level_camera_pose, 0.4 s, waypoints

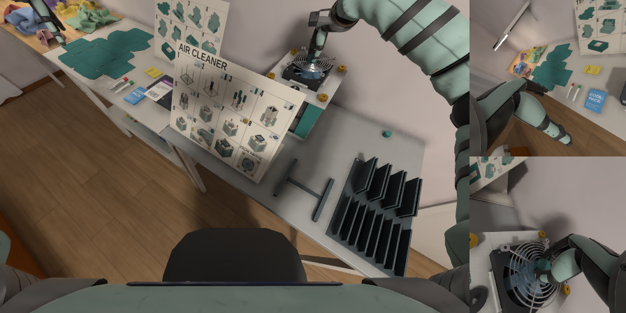R 237 279 505, 1 100 0, 9 0 100, 23, tips 14 20 105, 18 55 106, 3 56 105. L -476 223 508, 2 100 -2, 53 -2 -85, 81, tips 13 11 103, 18 -88 105, 3 -90 105. Base. Head 0 52. Camera 516, 0 87 49, 100 0 0
R559570376501600500509500600023t500500500i500500500m500500500 L381556377502600498553498415081t500500500i500500500m500500500 B500500500 E500500

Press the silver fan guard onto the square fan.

R559571376500600501509499600008t501517496i500490498m500495498 Li500500499 E500499
